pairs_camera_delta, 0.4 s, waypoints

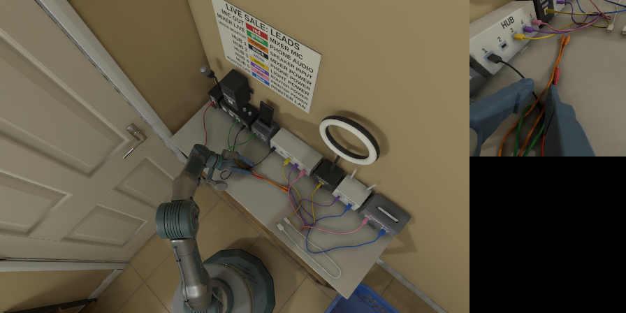R 64 65 1239, 86 27 44, -34 94 8, 24. Base. Camera 2046, -14 -37 -92

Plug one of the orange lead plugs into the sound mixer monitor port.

position x=-16 y=+27 z=-7 rotation rx=+0.0 ry=-0.1 rz=+0.0
